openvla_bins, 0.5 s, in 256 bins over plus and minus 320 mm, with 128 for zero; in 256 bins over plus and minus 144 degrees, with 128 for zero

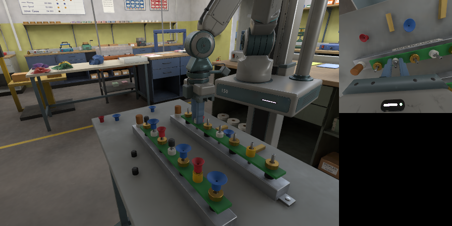R 90 17 603, 4 92 39, 35 36 -87, 19. Base. Camera 326, -4 -92 -40

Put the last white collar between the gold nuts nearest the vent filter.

128 127 128 128 128 128 78 128 128 128
